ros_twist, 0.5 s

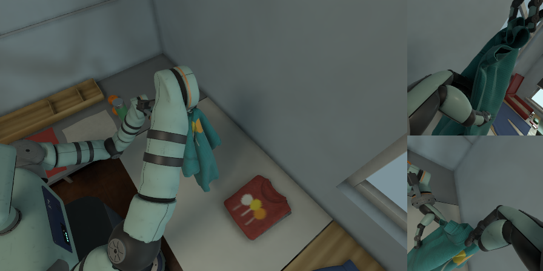R 579 -19 524, 0 0 -100, 67 74 0, 0, tips 8 43 101, 16 27 98, 2 50 109. L 553 -2 379, -20 -96 -20, -98 21 0, 35, tips 12 -16 105, 18 -63 105, 4 -63 105. Base. Camera 417 -377 980, 28 49 -83, 84 -54 -3

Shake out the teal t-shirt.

right_twist: {linear: {x: 0.000, y: 0.000, z: 0.000}, angular: {x: 0.00, y: 0.00, z: 0.00}}
right_gripper: {position: 0.000}
right_thumb: {thumb_x: 0.000, thumb_y: 0.000, thumb_z: 0.000}
right_index: {index_x: 0.000, index_y: 0.000, index_z: 0.000}
right_middle: {middle_x: 0.000, middle_y: 0.000, middle_z: 0.000}
left_twist: {linear: {x: 0.000, y: 0.000, z: 0.000}, angular: {x: 0.00, y: 0.00, z: 0.00}}
left_gripper: {position: 0.018}
left_thumb: {thumb_x: 0.000, thumb_y: -0.013, thumb_z: 0.000}
left_index: {index_x: 0.000, index_y: 0.015, index_z: 0.000}
left_middle: {middle_x: 0.000, middle_y: 0.013, middle_z: 0.000}
cmd_vel: {linear: {x: 0.000, y: 0.000}, angular: {z: 0.000}}
